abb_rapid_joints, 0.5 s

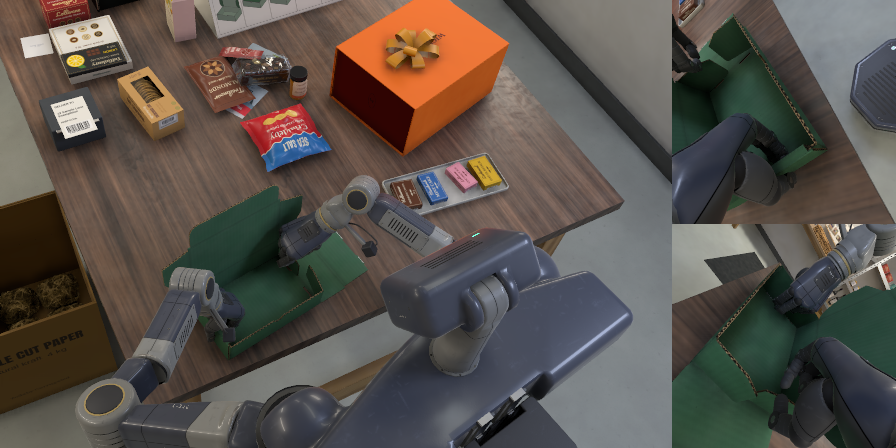R joints 43 40 -64 85 68 -72 -71, 510 -97 60, 27 6 -96, 2 100 7, 4, tips 18 31 106, 19 54 108, 7 45 62, -10 43 56, -22 41 51. L joints 37 73 -104 83 85 -60 -44, 464 122 18, 3 32 -95, -2 95 32, 4, tips 14 -35 123, 18 -54 123, 5 -55 123, -10 -43 56, -22 -42 51. Torso joints 690. Base. Camera -178 476 1496, 41 -41 -82, -60 -80 10
T_ROB_R: MoveAbsJ [43.1,40.1,-64.3,85.5,67.9,-72.2,-71.1], vmax, fine, tool0;
T_ROB_R: g_MoveTo 3.8;
T_ROB_R: Set_thumb [17.7,30.5,106.2];
T_ROB_R: Set_index [19.0,53.6,107.9];
T_ROB_R: Set_middle [6.5,45.1,62.4];
T_ROB_R: Set_ring [-10.2,43.3,55.8];
T_ROB_R: Set_little [-21.8,41.4,50.8];
T_ROB_L: MoveAbsJ [37.1,72.7,-104.0,83.2,85.2,-59.6,-43.8], vmax, fine, tool0;
T_ROB_L: g_MoveTo 4.4;
T_ROB_L: Set_thumb [13.8,-34.8,123.4];
T_ROB_L: Set_index [18.3,-53.6,122.6];
T_ROB_L: Set_middle [4.8,-54.9,122.7];
T_ROB_L: Set_ring [-10.2,-43.3,55.8];
T_ROB_L: Set_little [-22.1,-42.1,50.6];
Set_torso [689.7];
Set_base [0.0,0.0,0.0];

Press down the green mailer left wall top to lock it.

T_ROB_R: MoveAbsJ [54.5,24.1,-71.3,112.3,44.8,-74.3,-39.1], vmax, fine, tool0;
T_ROB_R: g_MoveTo 64.4;
T_ROB_R: Set_thumb [16.1,-10.0,123.6];
T_ROB_R: Set_index [15.4,100.9,125.0];
T_ROB_R: Set_middle [6.5,43.4,73.3];
T_ROB_R: Set_ring [-10.1,41.3,64.0];
T_ROB_R: Set_little [-21.7,39.8,58.1];
T_ROB_L: MoveAbsJ [36.9,72.5,-104.6,82.9,84.3,-59.2,-43.1], vmax, fine, tool0;
T_ROB_L: g_MoveTo 0.0;
T_ROB_L: Set_thumb [20.0,-70.0,105.7];
T_ROB_L: Set_index [19.7,-37.8,115.0];
T_ROB_L: Set_middle [5.4,-40.9,114.7];
T_ROB_L: Set_ring [-10.2,-43.3,55.4];
T_ROB_L: Set_little [-21.7,-42.2,50.4];
Set_base [0.1,0.0,0.0];
